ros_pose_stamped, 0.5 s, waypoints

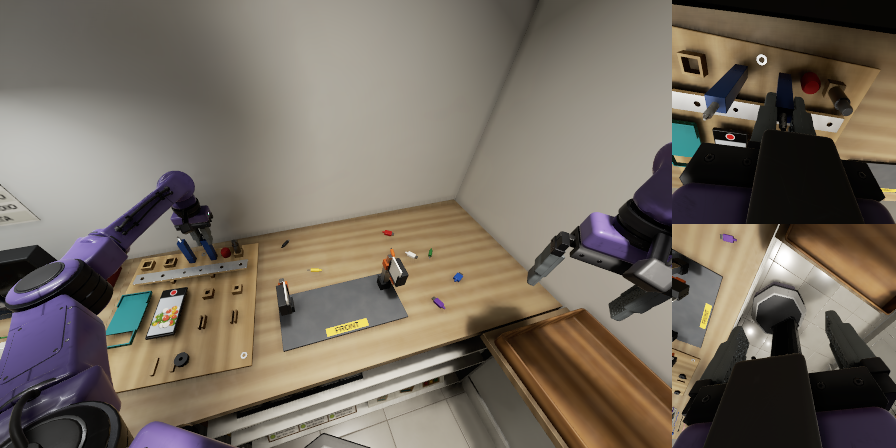R 407 -288 357, 0 0 -100, -34 -94 0, 94. L 555 561 102, 0 0 -100, 41 -91 0, 19. Base. Camera 131 19 683, 71 17 -69, 23 -97 0
right_pose: {position: {x: 0.4067, y: -0.2882, z: 0.3571}, orientation: {x: 0.985, y: -0.173, z: 0.002, w: 0.001}}
right_gripper: {position: 0.0940}
left_pose: {position: {x: 0.5545, y: 0.5613, z: 0.1025}, orientation: {x: -0.977, y: -0.211, z: 0.000, w: 0.001}}
left_gripper: {position: 0.0195}
base: {forward: 0.0000, left: 0.0000, turn_left: 0.000}

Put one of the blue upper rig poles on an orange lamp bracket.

right_pose: {position: {x: 0.4066, y: -0.2882, z: 0.3571}, orientation: {x: 0.985, y: -0.173, z: 0.002, w: 0.001}}
left_pose: {position: {x: 0.5556, y: 0.5387, z: 0.1610}, orientation: {x: -0.977, y: -0.211, z: 0.000, w: 0.001}}
left_gripper: {position: 0.0000}
